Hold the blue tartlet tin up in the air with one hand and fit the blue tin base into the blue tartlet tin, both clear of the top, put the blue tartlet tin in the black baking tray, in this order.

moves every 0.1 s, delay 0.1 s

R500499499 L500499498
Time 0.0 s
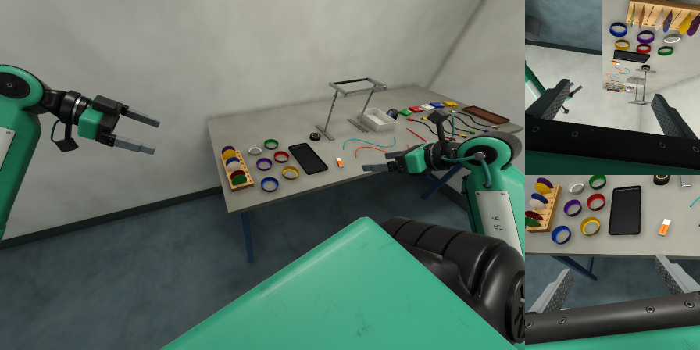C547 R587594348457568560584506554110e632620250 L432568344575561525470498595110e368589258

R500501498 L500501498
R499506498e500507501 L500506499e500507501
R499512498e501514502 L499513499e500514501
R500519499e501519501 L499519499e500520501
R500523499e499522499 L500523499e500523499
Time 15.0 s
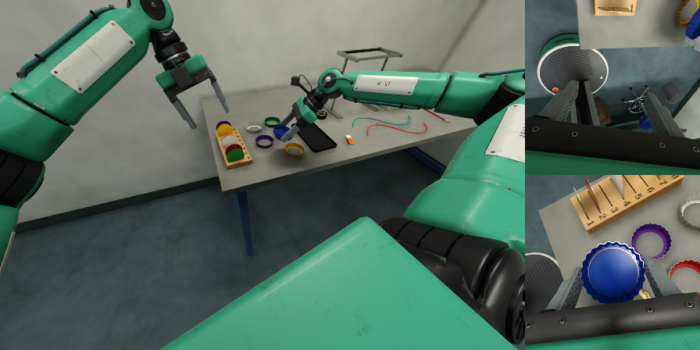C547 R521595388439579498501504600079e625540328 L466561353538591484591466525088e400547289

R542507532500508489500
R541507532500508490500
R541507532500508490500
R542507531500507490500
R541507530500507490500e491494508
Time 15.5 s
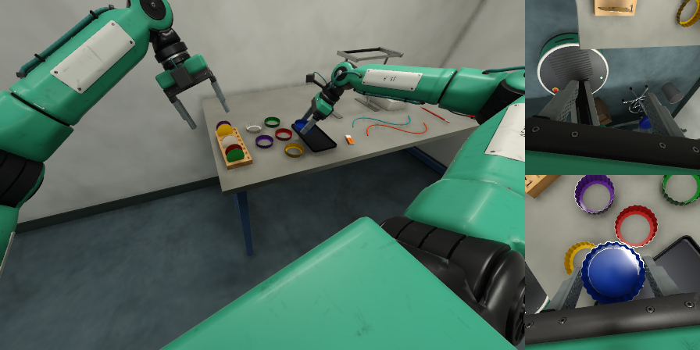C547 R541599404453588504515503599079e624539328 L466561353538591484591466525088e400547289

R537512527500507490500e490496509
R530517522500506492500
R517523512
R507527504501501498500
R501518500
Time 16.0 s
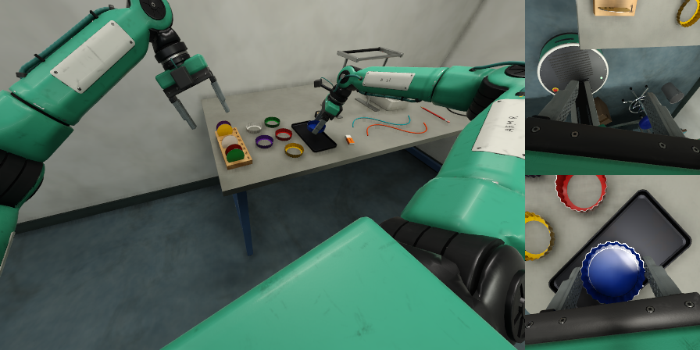C547 R556609416464593507524501597079e620537331 L466561353538591484591466525088e400547288

hold
hold
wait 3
R500498498
hold
hold
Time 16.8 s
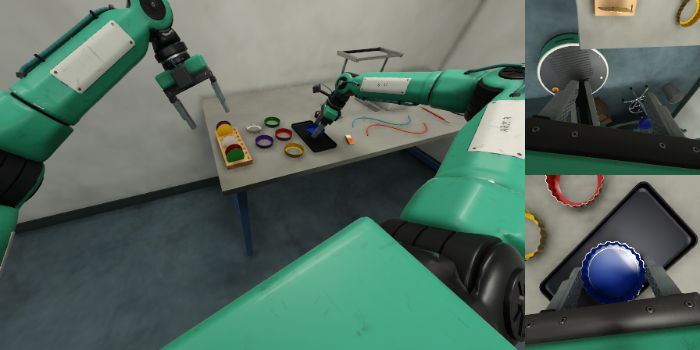C547 R556612416465593508524501597079e620538332 L466561353538591484591466525088e400547288

hold
R499499498
R498501497
R498503497
R498504498
R498504499
R498503498
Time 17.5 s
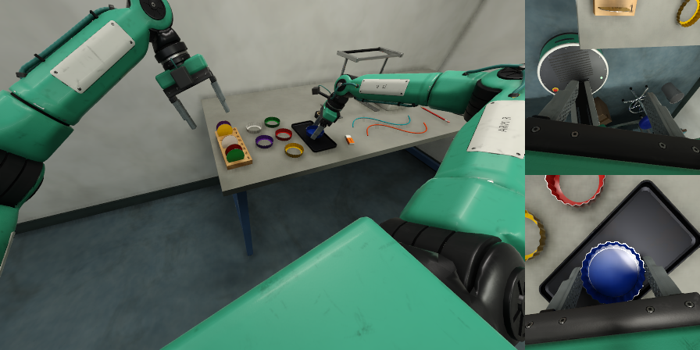C547 R556614416465593508524501597079e620538332 L466561353538591484591466525088e400547289

R498503498
R499504498
R500504498
R500504499
R500504499
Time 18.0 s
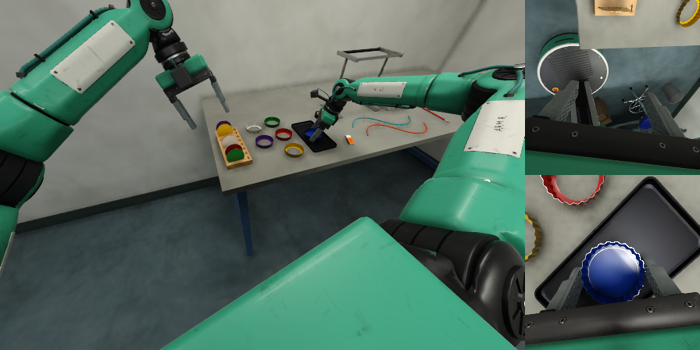C547 R555617416465593508524501597079e619539333 L466561353538591484591466525088e400547289

R500498499
hold
hold
hold
hold
hold
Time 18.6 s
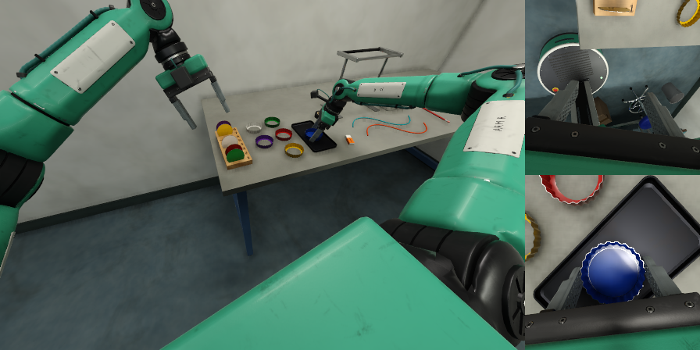C547 R555617416465593508524501597079e619539333 L466561353538591484591466525088e400547289

R499498498500500500510
R499498498500500500509
R500498499
hold
R501495498
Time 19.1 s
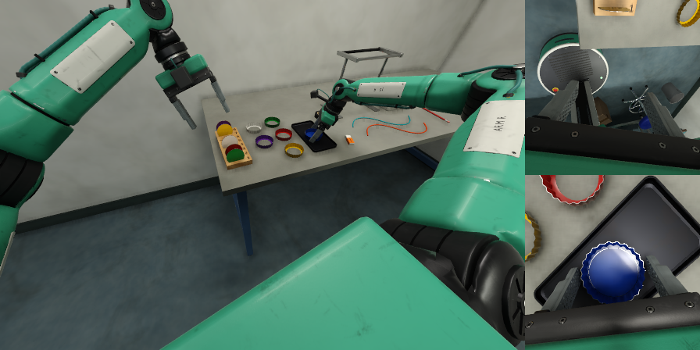C547 R555617416465593508524501597088e619539333 L466561353538591484591466525088e400547289

R504483497
R509470496500500500511
R513459495
R515452495500500500512
R516450494
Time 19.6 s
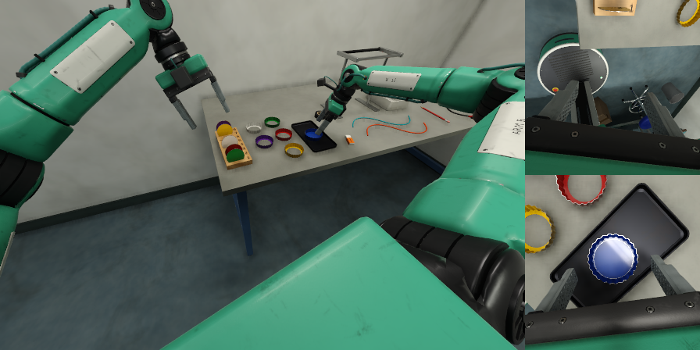C547 R560603415465593508524501597109e623538329 L466561353538591484591466525088e400547289

R514457494
R508475496
hold
hold
hold
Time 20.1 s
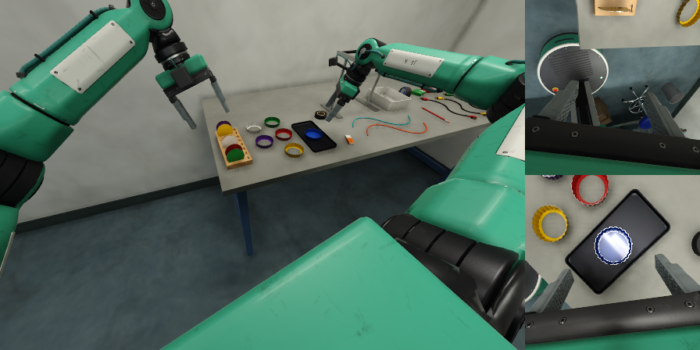C547 R564589414465593508524501597110e626536325 L466561353538591484591466525088e400547289

hold
hold
hold
hold
hold
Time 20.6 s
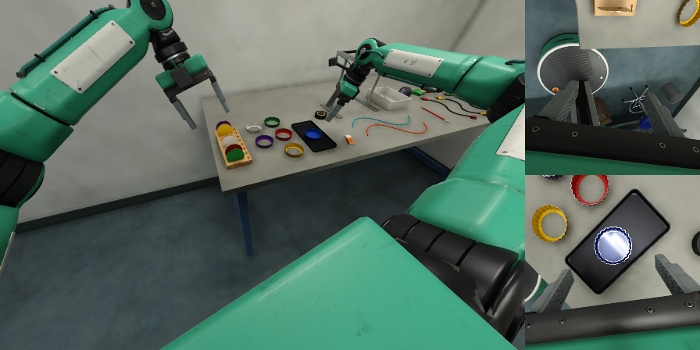C547 R564589414465593508524501597110e626536325 L466561353538591484591466525088e400547289

hold
hold
hold
hold
hold
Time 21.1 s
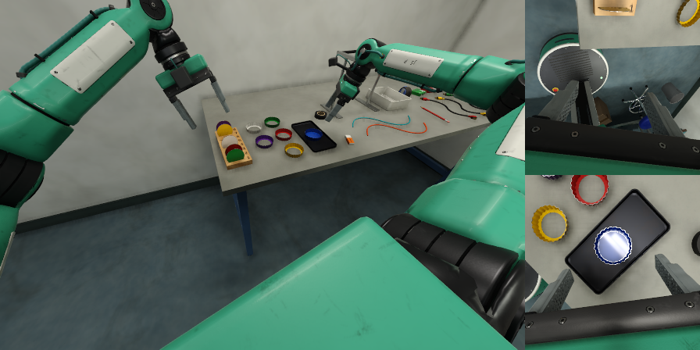C547 R564589414465593508524501597110e626536325 L466561353538591484591466525088e400547289

done
